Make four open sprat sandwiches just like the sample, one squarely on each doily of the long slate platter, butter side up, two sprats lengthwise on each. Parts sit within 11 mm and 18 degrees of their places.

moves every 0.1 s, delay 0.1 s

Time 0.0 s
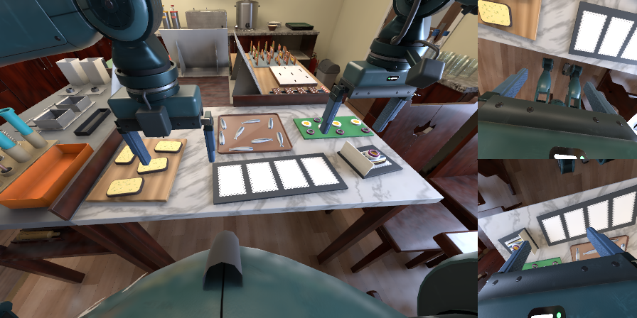C545 R560552325501600500400501493110e606485267 L472556306500600500600500507110e399514291

hold
R500497500 L500497500
R500490500e500491500 L500490500e500491500
R500482500e500482500 L500483500e500482500
R500479500e500478500 L500480500e500478500
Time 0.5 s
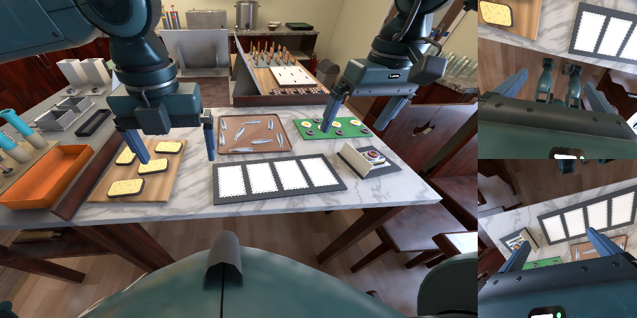C545 R560551325501600500400501493110e606486267 L472556306500600500600500507110e399515291

R500483500e500481501 L500483500e500482500
R500490500e500488501 L500489500e500489500
L500497500
hold
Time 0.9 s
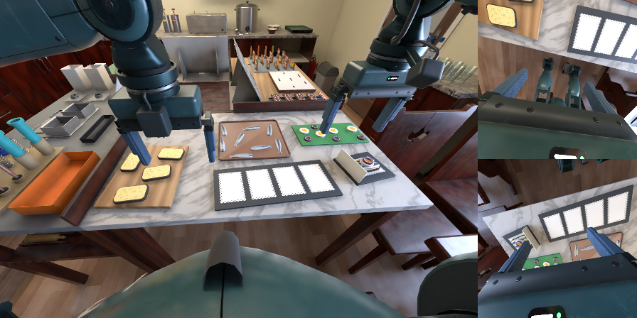C545 R560552325501600500400501493110e606485267 L472557306500600500600500507110e399514291

R500500500
hold
hold
B503498500
B510493500
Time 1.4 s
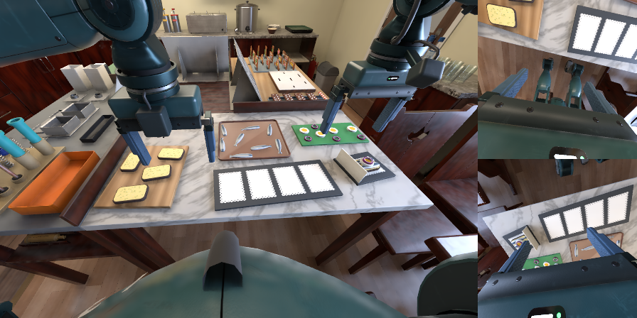C545 R560552325501600500400501493110e606485267 L472556306500600500600500507110e399514291

B519486500
B528478500
B536473500
B542469500
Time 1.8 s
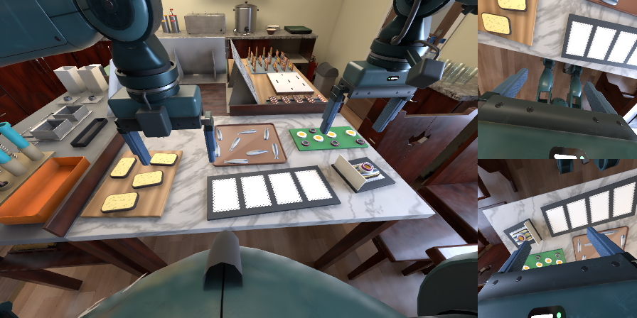C545 R560552325501600500400501493110e604485265 L472556306500600500600500507110e398514289

B545466499
B545466499
B543468500
B540471500
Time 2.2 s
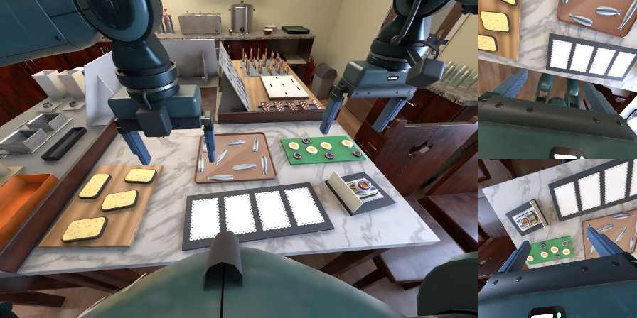C545 R560552325501600500400501493110e604485264 L472556306500600500600500507110e397514289

B534474500
B526480500
B517487500
B508494500
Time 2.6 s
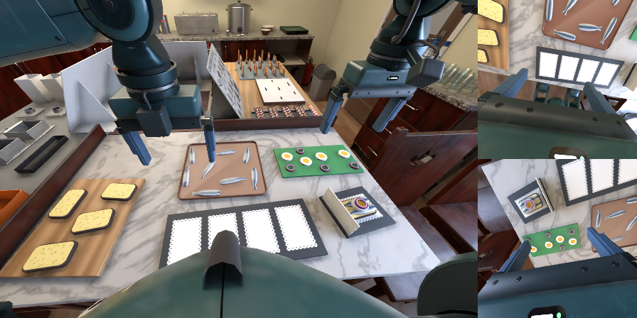C545 R560552325500600500400500493110e605485266 L472556306500600499600500507110e398514290

hold
hold
hold
hold
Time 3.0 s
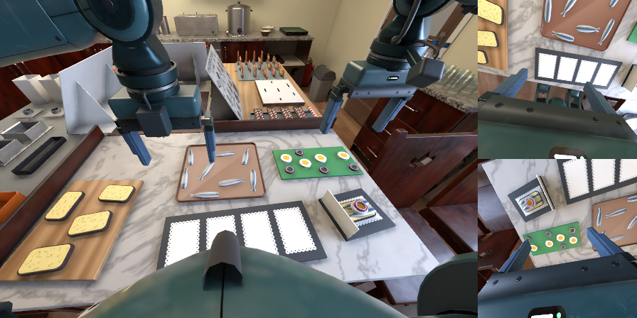C545 R560552325501600500400501493110e606485267 L472556306500600500600500507110e399514291

hold
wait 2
L500500501
L501501503501500499500
L503502506502501497500
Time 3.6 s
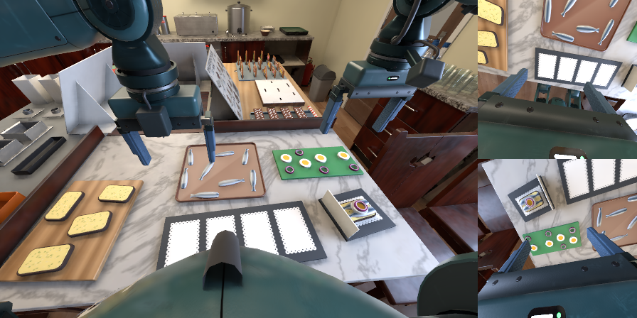C545 R560552325501600500400501493110e606485267 L472556306500600500600500507110e399514291

L505502509504501495500
L506502513506501493500e494502496
L507502517507502492500e492502495
L508501521509503491500e492505496
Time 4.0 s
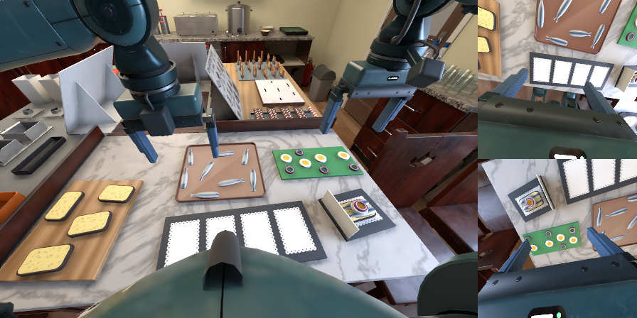C545 R560552325501600500400501493110e606485267 L474557310507600505600493506110e398515290

L509501525511504490500e490506495
L509499528514504489500e488506493
L508497531516505488500e487508492
L507493534518506488500e487507491
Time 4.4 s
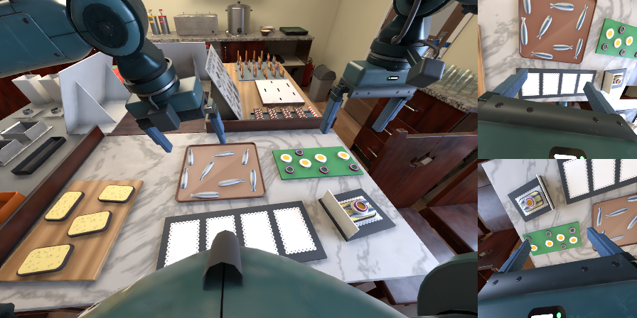C545 R560552325501600500400501493110e606485267 L477558321522596520598478498110e394517288

L506490536521507488500e486509490
L504486537524508489500e485510489
L501482537526509490500e484510487
L498477536529510492500e484510486
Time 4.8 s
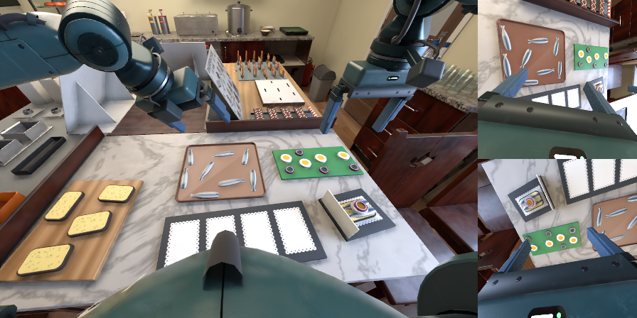C545 R560552325501600500400501493110e606485267 L480554336540580543591465479110e388521285

L495473533533511495500e484511485
L492468529537513497500e483511482
L488464522540513501500e482510479
L485460515544513505500e483510478
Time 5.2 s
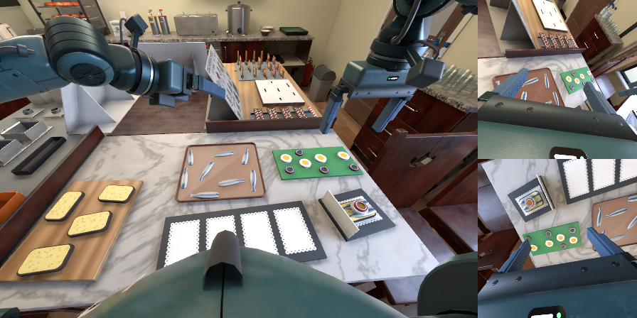C545 R560552325501600500400501493110e606485267 L478542350556550566582476449110e382525278

L484459505547514510500e483510476
L484462495548513515500e484509475
L484466486550512519500e485510474
L487473477549511523500
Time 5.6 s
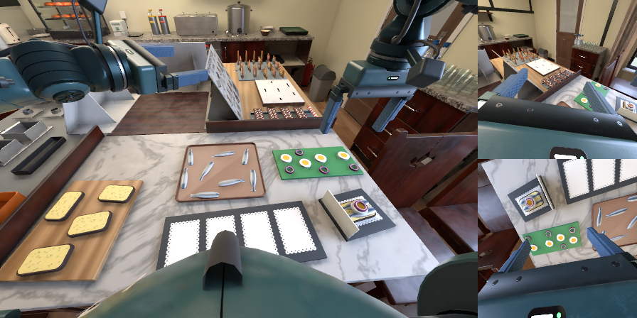C545 R560552325501600500400501493110e606485267 L471526353567509574569529434110e374529268

L488482470549511527500
L490493465548511529500
L491504462547511531500
L492515461545511533500
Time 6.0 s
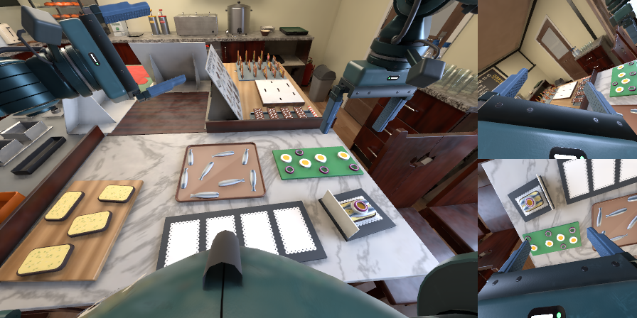C545 R560552325501600500400501493110e606485267 L466518341580489559535588469110e369532256

L491526461542512534500
L489536462539513535500
L484545465536514537500
L479552467533514538500
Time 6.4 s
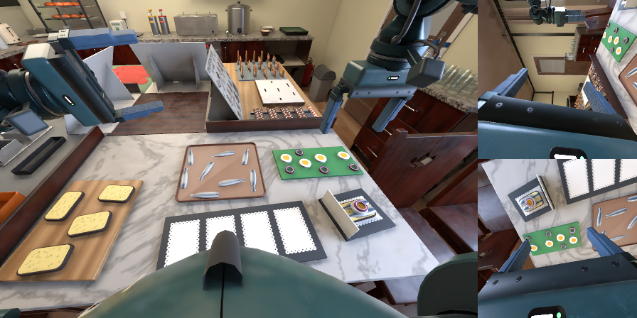C545 R560552325501600500400501493110e606485267 L462528324592502539486595529110e365534243

L473556470529515538500
L468557472525516537500
L462557474521516537500
L457554476516515536500
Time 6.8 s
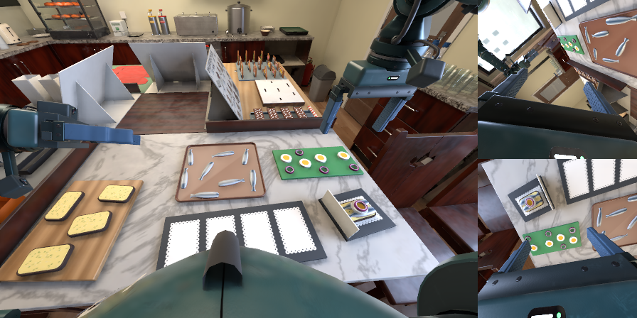C545 R560552325501600500400501493110e606485267 L450552310588539526455554571110e364537231

L453551477513515535500
L451545478509515533500
L448540478505514532500
L449533478503512530500
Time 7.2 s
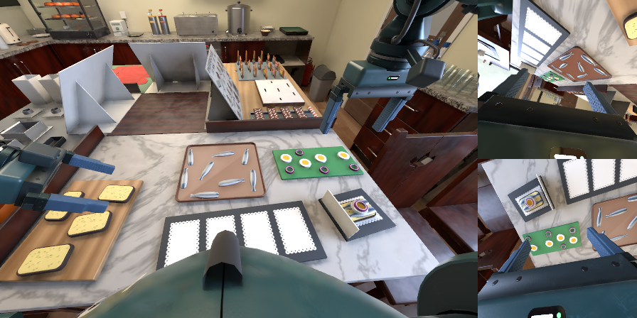C545 R560552325501600500400501493110e606485267 L430573300565574520457514589110e365539220

L450527478501512527500
L453521479498510524500
L456517479497509522500e504501487
L461513480496508520500e503502487
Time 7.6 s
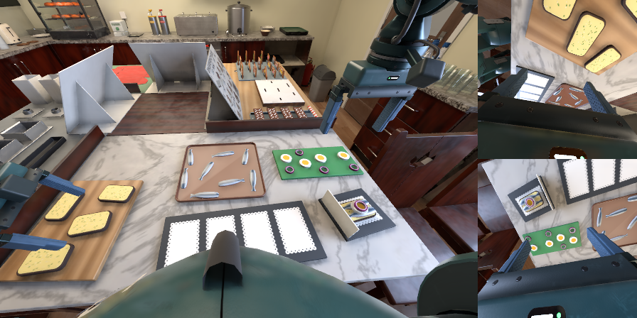C545 R560552325501600500400501493110e606485267 L409585290534593512471498596110e367539212

L466509482496506517500e503502489
L471506484496505514500e503501491
L476504486496504511500e503502494
L481502489496503509500
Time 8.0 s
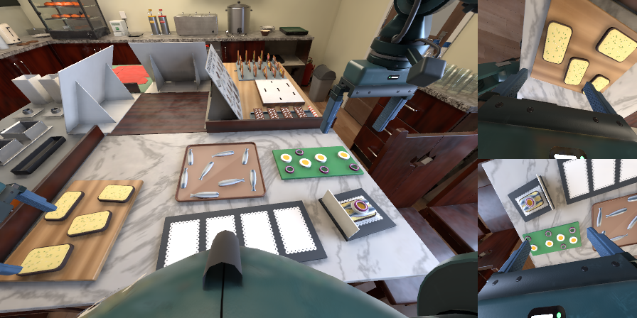C545 R560552325501600500400501493110e606485267 L393590282510599505482497598110e368539206

L486502492497501506500
L492501495498501504500
L497500498
hold
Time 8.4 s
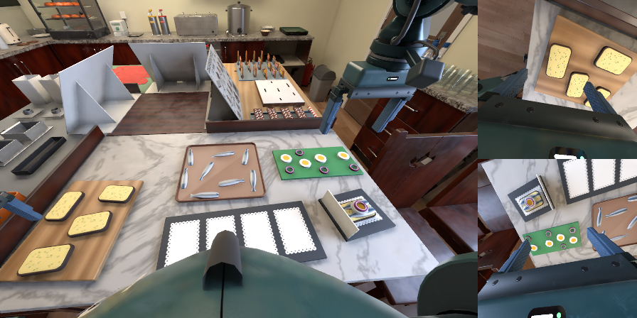C545 R560552325501600500400501493110e606485267 L387591278501600500485500599110e369540205

L500500500
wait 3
R502499501501501501500
R505498502501503501500
R508497503502504502500
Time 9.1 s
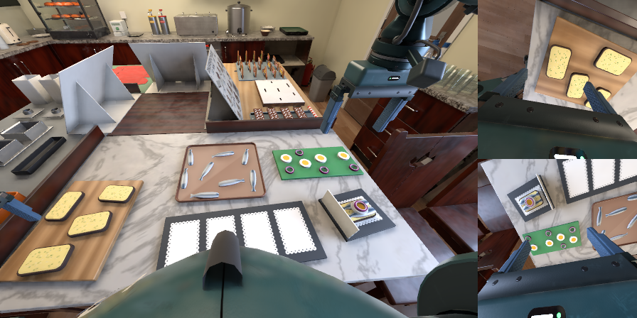C545 R561552326500600501400500494110e606485267 L387591278500600500486500599110e369540205

R510495505503506503500
R513494506504508504500
R516494507504509505500
R519494508504511506500
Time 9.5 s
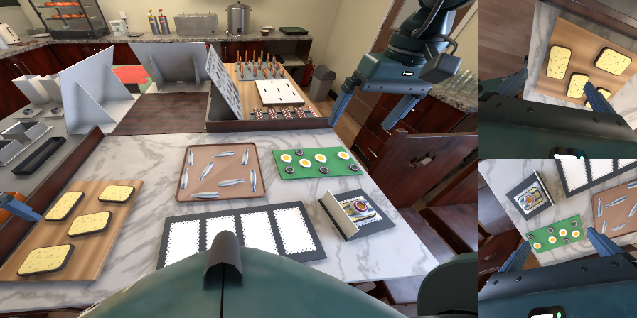C545 R566550328495600506400495504110e610487263 L387591278500600500486500599110e369540205

R521494508505512507500e519518487
R523494508506513508500
R525495508505514510500
R526497508505515511500
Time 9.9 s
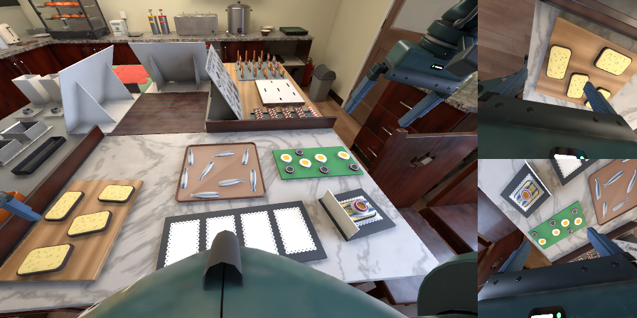C545 R575547331485598515404482522110e618494257 L387590278500600500486500599110e369540205

R526499508505516512500
R527501509505516513500
R526505509504516514500
R524509509503517515500e517542490
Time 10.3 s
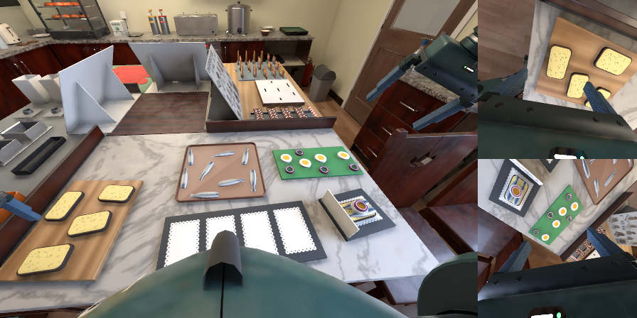C545 R587546335472592527417462541110e626506251 L387590278500600500486500599110e369540205

R521512510502516516500e515547493
R517515511501515517500e511547497
R512518513500515518500e507548500
R506521515500514519500e504551503
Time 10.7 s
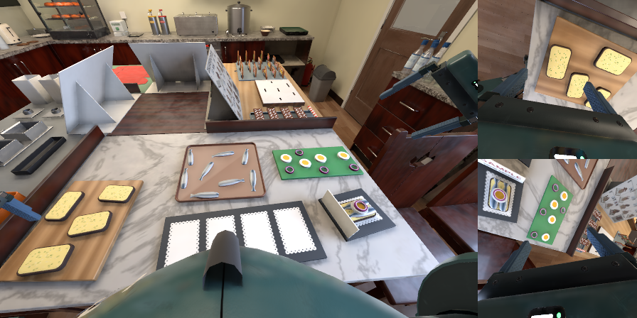C545 R596553340456580539445441558110e633530248 L387590278500600500486500599110e369540205

R498522517499512520500e499554509
R490523520498510520500e494554514
R480524524497508520500e489552520
R472523526496506520500e484549524
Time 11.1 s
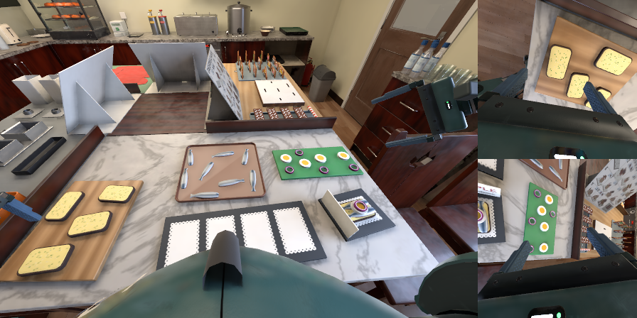C545 R593562347442568545470431566110e632548251 L387591278500600500486500599110e369540205

R461521527496502519500e479545529
R449522528496498517500e473541535
R437525527495492514500e468533541
R431529521495487508500e467522542
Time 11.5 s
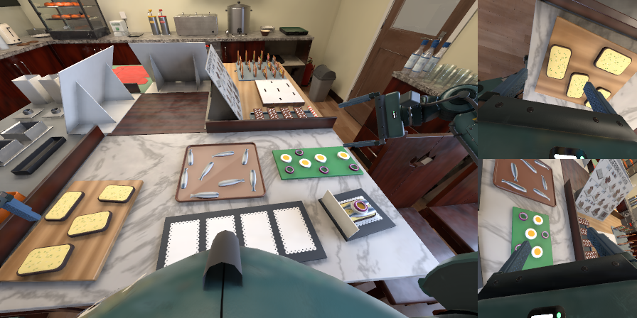C545 R575571359426553541490430571110e623568264 L387590278500600500486500599110e369540205

R430530514495484502500e468512542
R432529508496482497500e469504540
R435526504497482494500e469497538
R437523500498482492500e468492537
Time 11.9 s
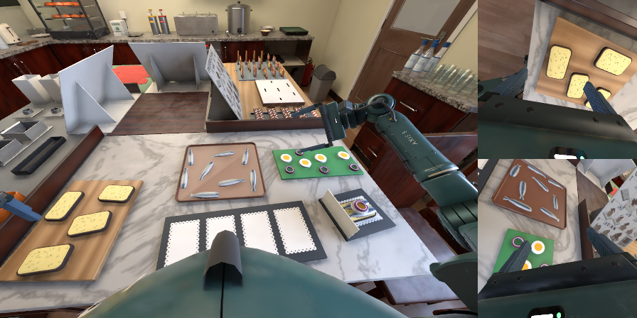C545 R546584365417554518474435572110e609574282 L387590278500600500486500599110e369540205

R440520497499482491500e467489536
R447517495500482489500e467485534
R453515495501483487500e467481531
R459513495502483485500e467477528
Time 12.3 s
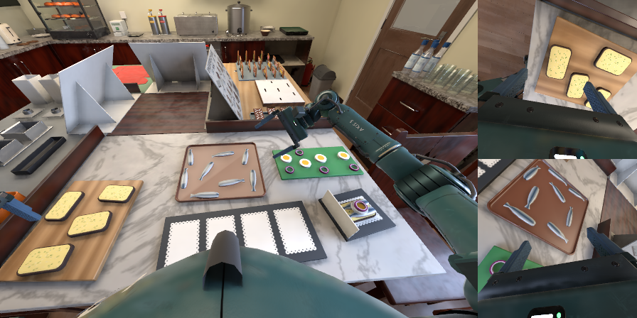C545 R521592364425566495446443562110e595569298 L387591278500600500486500599110e369540205

R467511496504485485500e469477524
R472508498505486484500e469474521
R479507499505487484500e470471519
R485504502506488483500e471472515
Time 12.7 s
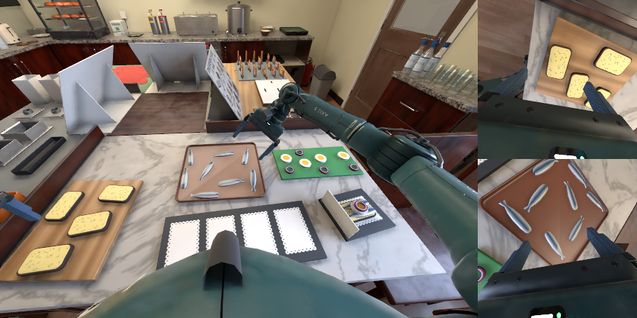C545 R507597363444581484422455544110e581559309 L387591278500600500486500599110e369540205

R491501504507490483500e473475512
R495499506507491484500e475475509
R499497508507492485500e477475507
R501494509507493486500e478476506
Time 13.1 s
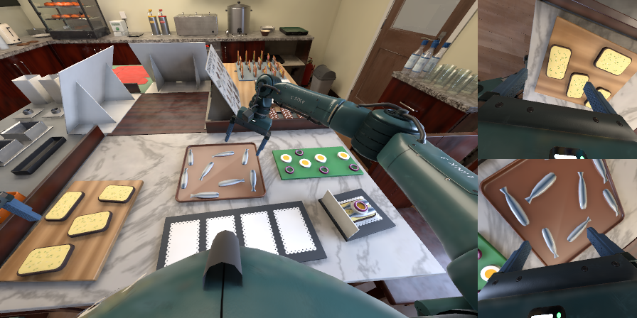C545 R504597365468594486408473528110e569548314 L387591278500600500486500599110e369540205

R503492510507495487500e481479504
R504491510506496488500e483481502
R504491509506496489500e484482501
R504492508505497491500e488486500
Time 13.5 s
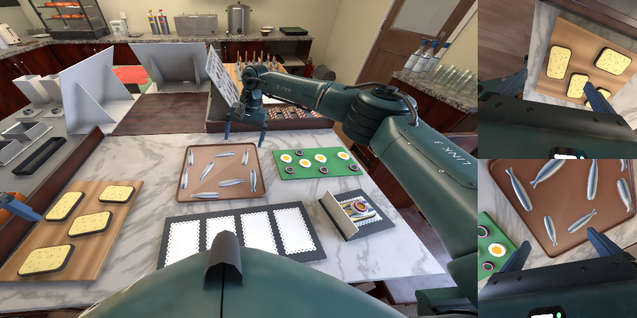C545 R505594369487599493403489519110e560539316 L387591278500600500486500599110e369540205

R504491508505498492500e489487500
R504493506504498494500
R503494505503499496500
R502497503502499497500
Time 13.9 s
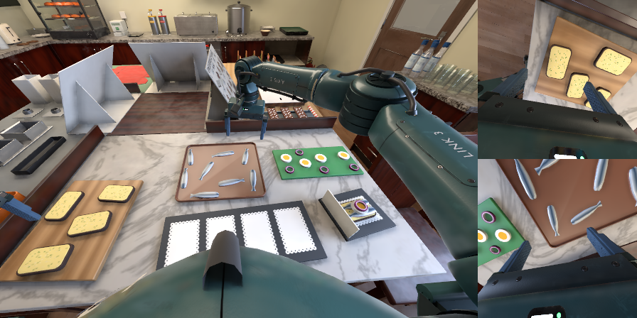C545 R507590372498600499401498516110e556533316 L387590278500600500486500599110e369540205

hold
hold
R500506500499501500460 L500506500500500500464
R500515500499501500460 L500513500
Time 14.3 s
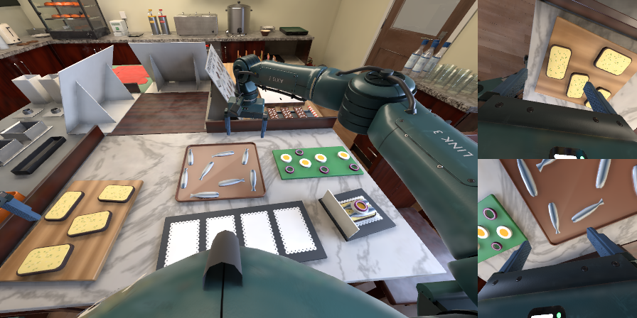C545 R507590373500600500401500515109e555532316 L387591278500600500486500599110e369540205

R499526499500500500460 L500521500
R499532499500500500460 L500526500501500500500
R500529499500500500460 L500523500
R500521500500500500460 L500516500
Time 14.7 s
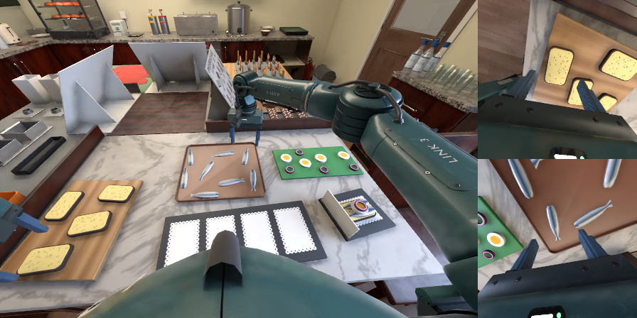C545 R507601373500600499401500516074e554537316 L387600277500600500486500599078e369539204

R500512500500500500465 L500510500
R499506500 L500505500
L500502500
hold
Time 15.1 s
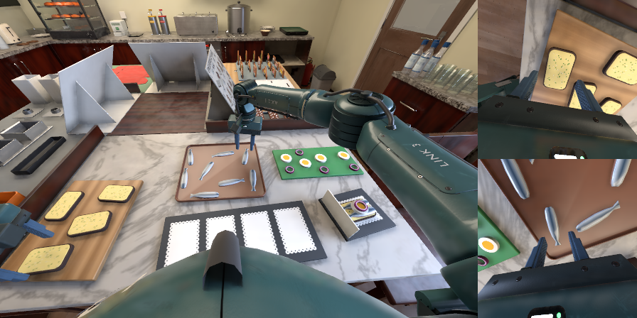C545 R507606373500600499401500516038e553540316 L387604277500600500486500599074e369538205

R500500500
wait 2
L498509501
L497518501
L497519500
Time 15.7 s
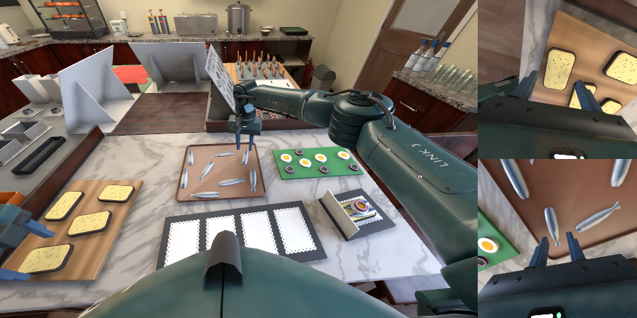C545 R507606373500600499401500516034e553541316 L386607278500600500486500599074e368538206

L499514500
L500509500
L500505500500500500474
hold
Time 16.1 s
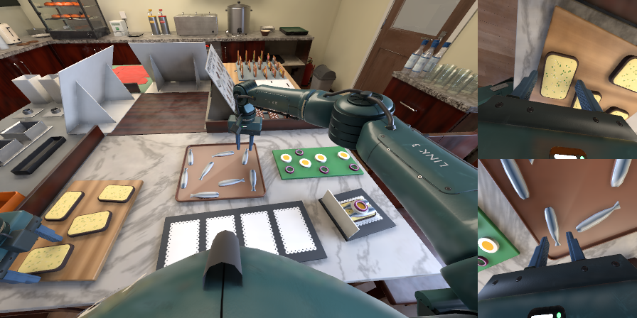C545 R507606373500600499401500516034e553541316 L386612278500600500486500599074e368538207

hold
hold
hold
hold
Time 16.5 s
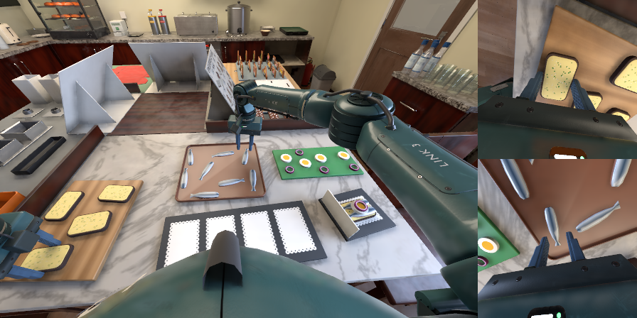C545 R507606373500600499401500516034e553541316 L386612278500600500486500599053e368538207

L500499500
L500491500e502503496
L501481501500499500497e501504495
L508475505500495500500e499502502
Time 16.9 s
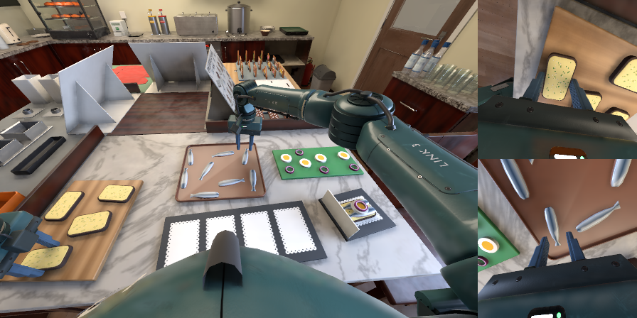C545 R507606373500600499401500516034e553541316 L386611278500600500486500599050e368538206

L519476510500488500500e496502513
L533485517500479500500
L545495523499471499500
L555499524499466499500
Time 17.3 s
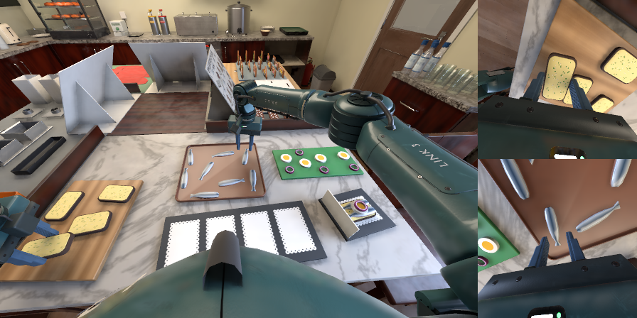C545 R507606373500600500401500516034e553541316 L394602282500600501469499595049e367539212

L560500522500463499500
L562500516500462499500
L563500510500463499500e508497569
L564502503500463499500e515497570
